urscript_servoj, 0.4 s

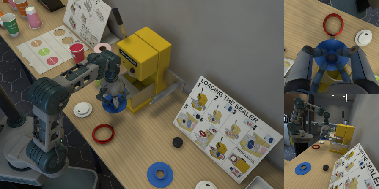R joints 15 -77 14 96 0 70 -53, 402 286 171, 0 0 -100, -40 92 0, 45, tips 0 -32 156, 32 0 157, 0 32 157, -32 0 156. Torso joints 588. Base. Camera 624 -417 1150, -8 61 -79, 99 14 1
servoj([0.2680, -1.3370, 0.2359, 1.6803, 0.0064, 1.2284, -0.9203])
rq_move(183)
set_thumb([0.000, -0.032, 0.156])
set_index([0.032, 0.000, 0.157])
set_middle([0.000, 0.032, 0.157])
set_ring([-0.032, 0.000, 0.156])
set_torso([0.588])
set_base([0.000, 0.000, 0.0000])

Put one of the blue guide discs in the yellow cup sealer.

servoj([0.2687, -1.3382, 0.2354, 1.6810, 0.0077, 1.2268, -0.9295])
rq_move(203)
set_thumb([0.000, -0.033, 0.156])
set_index([0.033, 0.000, 0.157])
set_middle([0.000, 0.033, 0.157])
set_ring([-0.033, 0.000, 0.156])
set_base([0.000, 0.000, -0.0002])
